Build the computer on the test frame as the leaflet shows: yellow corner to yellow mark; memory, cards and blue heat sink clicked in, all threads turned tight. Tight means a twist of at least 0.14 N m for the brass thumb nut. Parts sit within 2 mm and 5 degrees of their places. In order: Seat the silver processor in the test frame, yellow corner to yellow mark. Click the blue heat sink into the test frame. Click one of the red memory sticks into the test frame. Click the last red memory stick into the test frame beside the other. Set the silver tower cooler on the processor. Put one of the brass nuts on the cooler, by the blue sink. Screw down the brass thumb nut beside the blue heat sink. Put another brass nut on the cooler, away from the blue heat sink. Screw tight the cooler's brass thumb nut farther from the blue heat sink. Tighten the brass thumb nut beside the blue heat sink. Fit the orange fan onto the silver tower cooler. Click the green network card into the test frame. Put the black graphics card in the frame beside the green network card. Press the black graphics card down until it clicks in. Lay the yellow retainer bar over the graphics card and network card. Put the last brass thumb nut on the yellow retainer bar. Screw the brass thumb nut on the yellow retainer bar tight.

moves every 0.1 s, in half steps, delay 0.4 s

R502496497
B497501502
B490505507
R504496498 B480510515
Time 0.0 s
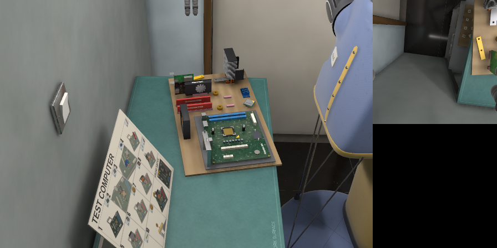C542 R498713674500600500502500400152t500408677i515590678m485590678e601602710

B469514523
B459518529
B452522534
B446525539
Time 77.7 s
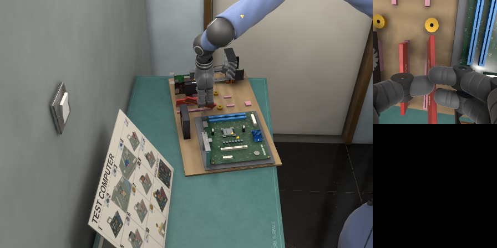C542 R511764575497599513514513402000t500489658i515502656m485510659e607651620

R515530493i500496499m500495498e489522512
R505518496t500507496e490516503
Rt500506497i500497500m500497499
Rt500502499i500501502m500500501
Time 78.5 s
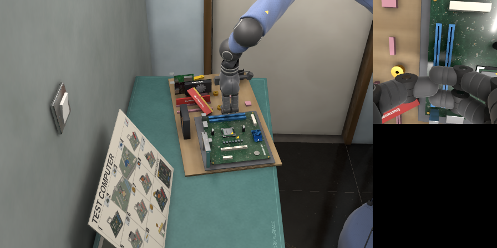C542 R530768567498600507513507401000t500493657i515503657m485504658e611650632

Rt500501499m500499500
Rt500503498i500498499m500498499
Rt500504498i500497499m500497499
Rt500501500i500499500m500499500
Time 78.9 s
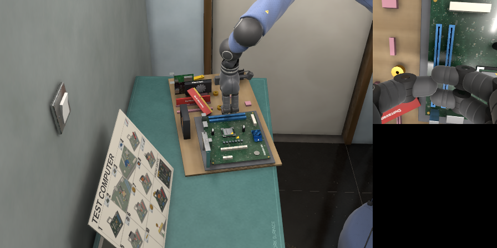C542 R530768567498600507513507401000t500491658i515506659m485506659e611650632

Rm500500501
hold
hold
hold
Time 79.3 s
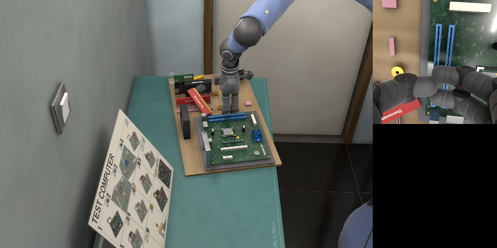C542 R530768567498600507513507401000t500492658i515505659m485505659e611650632

hold
hold
hold
hold
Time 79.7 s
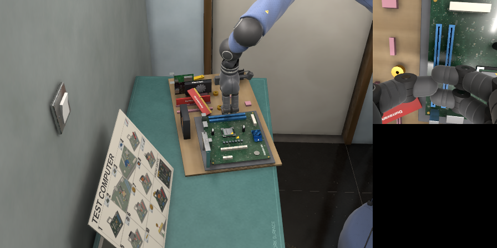C542 R530768567498600507513507401000t500492658i515505659m485505660e611650632

hold
hold
hold
hold
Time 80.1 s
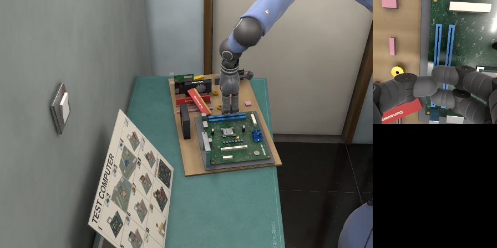C542 R530768567498600507513507401000t500492658i515505659m485505660e611650632

hold
hold
hold
hold
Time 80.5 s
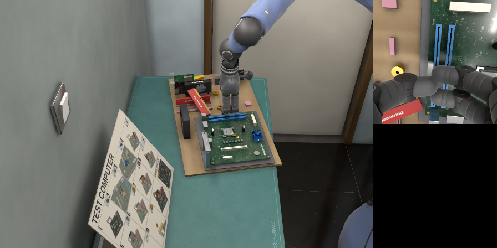C542 R530768567498600507513507401000t500492658i515505659m485505660e611650632

hold
hold
hold
hold
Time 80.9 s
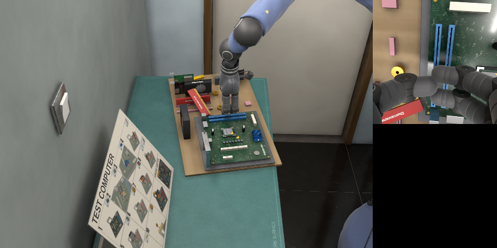C542 R530768567498600507513507401000t500492658i515505659m485505660e611650632

hold
hold
hold
hold
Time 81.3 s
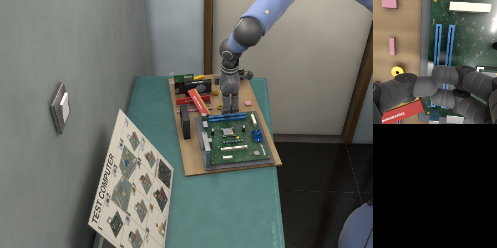C542 R530768567498600507513507401000t500492658i515505659m485505660e611650632

hold
hold
hold
hold
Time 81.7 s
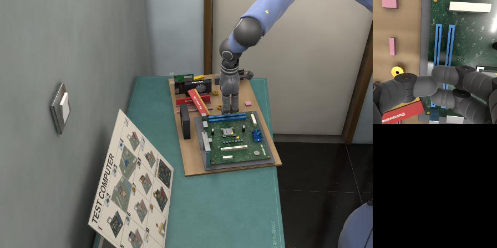C542 R530768567498600507513507401000t500492658i515505659m485505660e611650632

hold
hold
hold
hold
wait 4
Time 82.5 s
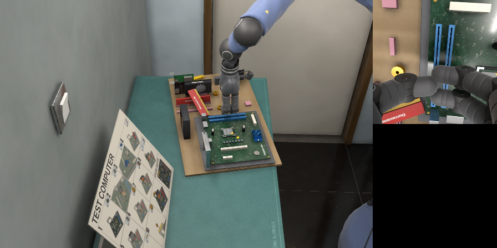C542 R530768567498600507513507401000t500492658i515505659m485505660e611650632

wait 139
Rt500497504i500504504m500504504
Rt500479515i500522516m500521515
Rt500453523i500545524m500555522
Rt500435517i500570516m500567516
Rt500438503i500557505m500553506
Rt500460495i500535496m500532496
Ri500520495m500519495
Rm500513496
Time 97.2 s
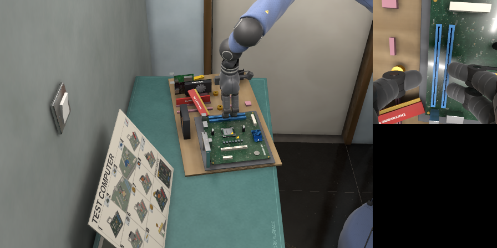C542 R530768567498600507513507401079t500449682i515548683m485552683e611650632

Rt500498499
Rt500501500i500501499m500501499
R500492500500502500500t500512500i500491500m500490500
R497484500499506502500i500489500m500488500
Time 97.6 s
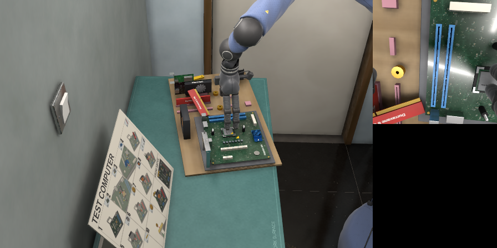C542 R530768567498600507513507401152t500410677i515588679m485588679e611650632

R492478504500514503500t500511500i500489500m500489500
R485480507502524504500t500507499i500490499m500489499
R480484510502532504500t500506500i500490500m500489500
R478488514501536506500t500505500i500490500m500489500
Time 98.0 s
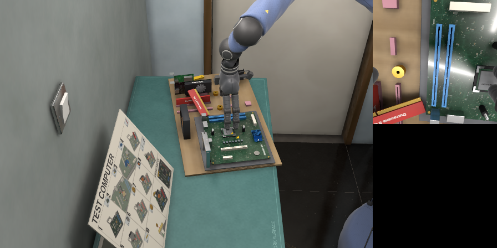C542 R530767567498600507512507401145t500416677i515584679m485583679e611650632

R474488516503538507500t500506500i500489500m500488500
R474490516504538505500t500507500i500489500m500488500e488510486
R475492514504538505500t500507500i500489500m500488500e487510483
R476492512504538505500t500508500i500489500m500488500e486514485
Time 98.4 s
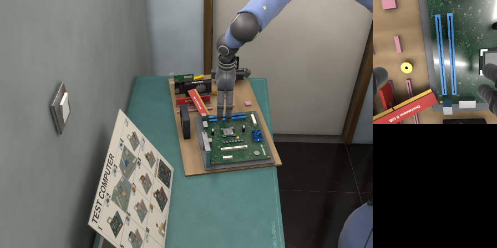C542 R526764570497600508493507401121t500426677i515571678m485569678e611650632

R475492514504538505500t500508500i500489500m500488500e487512481
R475492514504538505500t500509500i500489500m500488500e492496467
R475490514505540506500t500509500i500488500m500488500e494492461
R475488514506538505500t500509500i500488500m500488500e489504465
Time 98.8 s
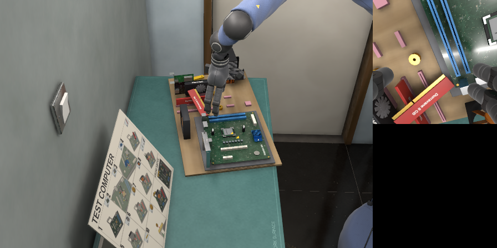C542 R520762574496599511461508408097t500435677i515556678m485553678e609652630

R474492516506538505500t500509500i500488500m500490500e482516467
R474492516505538504500t500511500i500494500m500495500e483516466
R476494512505538504500t500512500i500494500m500496500e487506453
R476494512506536505500t500512500i500496500m500498500e486506451
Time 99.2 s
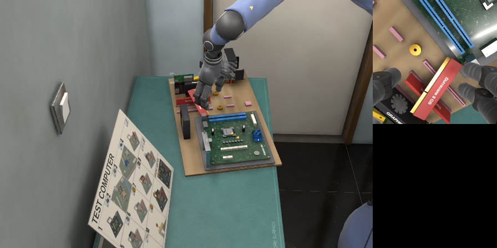C542 R514760577496599515436509423072t500446677i515543678m485539678e607651624

R480496510505532504500t500501499i500497499e481516462
R482504512504526501500t500503499i500495499m500496499
R486510509504520501500t500505500i500499500m500499500
R490516503503514502500t500505500i500498500m500498500
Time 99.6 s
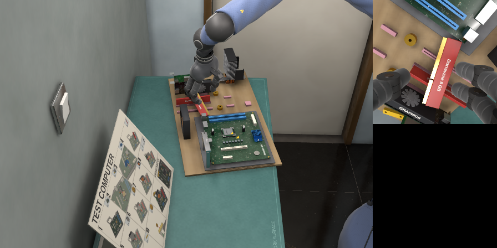C542 R509760581499598518419510442054t500458677i515535679m485533678e606652618

R497514500502510501500t500507499i500496499m500496499
R500510500502504501500t500502500i500501500m500501500
R501506498
hold
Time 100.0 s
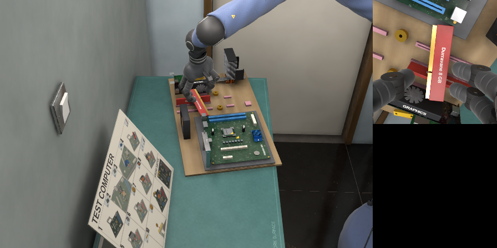C542 R505762583502598521409511459045t500464677i515532678m485531678e602656612

hold
hold
hold
R503510500
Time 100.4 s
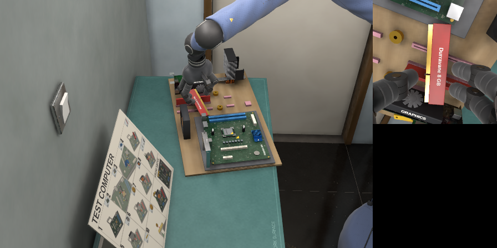C542 R504764583502598522409510461043t500466677i515532678m485532678e601657612

R503526500
R503536500
R502534501
R502524501
R502514501
R503506500
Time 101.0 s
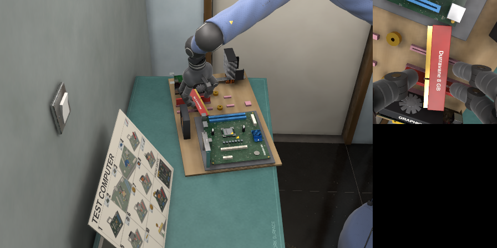C542 R505769583502598522409511461043t500466677i515532678m485532678e600660613

hold
hold
hold
Rt500505500i500495500m500496500
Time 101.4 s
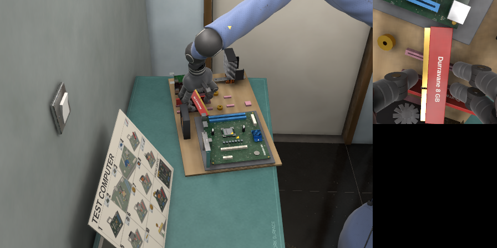C542 R505774584502598522409510461043t500466677i515532678m485532678e599662614

hold
Rt500505500m500496500
Rt500505500i500495500m500496500
Rt500505500i500495500m500496500
Rt500501500i500495500m500496500
Rt500503499i500499500m500499500
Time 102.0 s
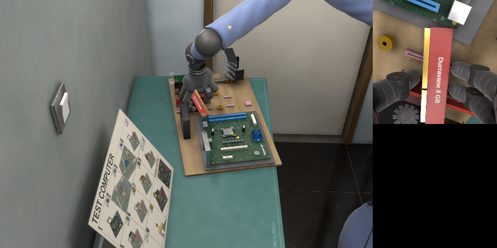C542 R505774584502598522409510461036t500470677i515529678m485529678e599662615

R501498498t500507498i500496499m500496499
Rt500512496i500494498m500494498
Ri500492497m500493497
Rt500512496i500491497m500491497
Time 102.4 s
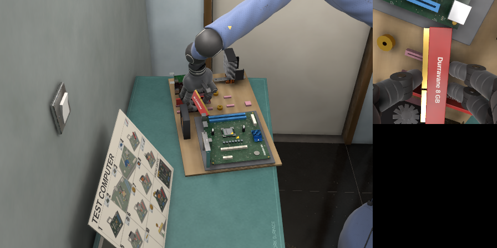C542 R505774584502598522409510460031t500472677i515526678m485526678e599662615

Rt500507498i500494498m500494499
Ri500496500m500496500
Rt500503500i500497500m500497500
Rt500503500i500496500m500497500
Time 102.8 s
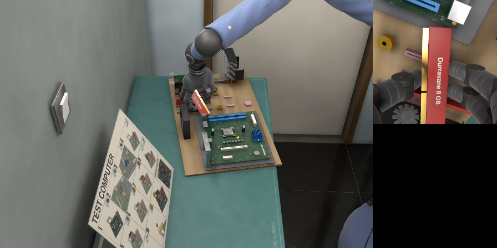C542 R504774584502598522409510460017t500481674i515521677m485522676e599662615

Rt500503500m500497500
Rt500503500i500497500m500496500
Rt500503499i500497499
Rt500504499i500496499m500496499
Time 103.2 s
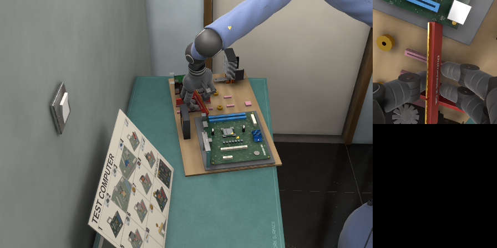C542 R504774584502598522409510461008t500486673i515517676m485517676e599662615

Ri500496499m500496499
Rt500504499
Ri500496499m500496499
Rt500502499i500498499m500498499
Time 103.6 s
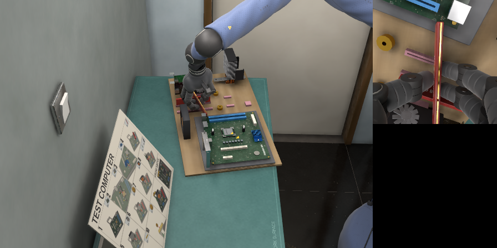C542 R504774584502598522409510460004t500488673i515514676m485515676e599662614

Rt500500499i500500499m500499500
R502494497497500500500t500499500i500501500m500501500
R501486496491496496500e499502502
R497480498484494491500
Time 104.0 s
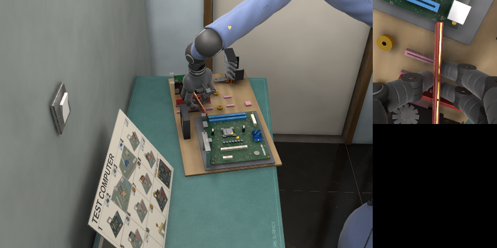C542 R504774584502598522409510460003t500488674i515514676m485514676e599662614

R497484500475498487500t500501500
R496492505467504484500
R497496510463506483500
R497496508463504483500e488536523
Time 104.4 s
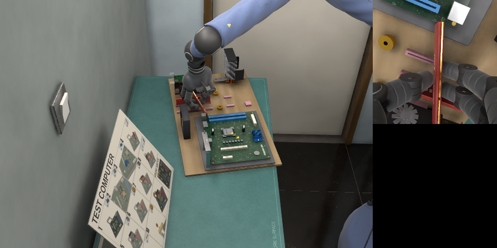C542 R504772583504599516410511458006t500487674i515515676m485516677e599662616

R498496506464504484500i500499500e489528512
R499494504466504485500t500501499
R500496507469504485500
R498500506477504488500e486528495
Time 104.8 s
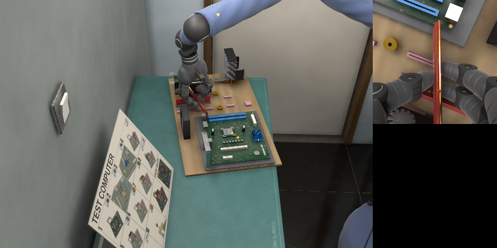C542 R503771585516598490410511457006t500487674i515515676m485516677e597668623

Ri500499499
R504494498497500500500
Rt500501500m500499500
R503496500500500500500
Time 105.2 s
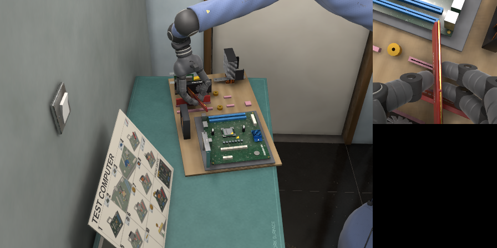C542 R503771585525592471410511457005t500487674i515515677m485516677e596672625

Ri500499500
hold
Rm500499499
hold
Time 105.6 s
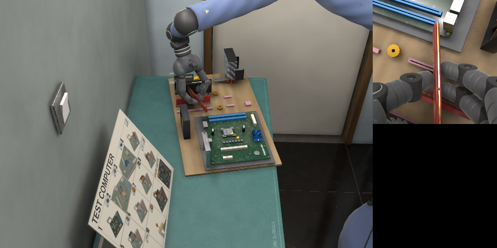C542 R503770586526591468410510457005t500488674i515515676m485516677e596673626

Rt500497500i500504499m500504500
Rt500495500m500506501
Rt500495500m500505501
Rt500497501i500503501m500501501
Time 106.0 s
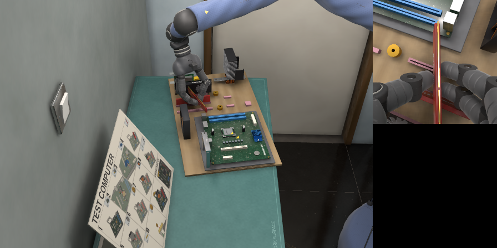C542 R503770585526591468410511457005t500488674i515515676m485516676e596673625

Rt500499502i500500501m500499501
Rt500500502i500498501
Ri500498501
Rt500500501i500499501m500499500
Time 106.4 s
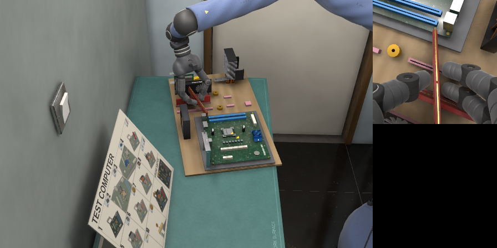C542 R503770585526591468410511457014t500483674i515519675m485521677e596673625

Ri500501502
Ri500501501
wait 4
R504498498
hold
R504498498
hold
R504498498
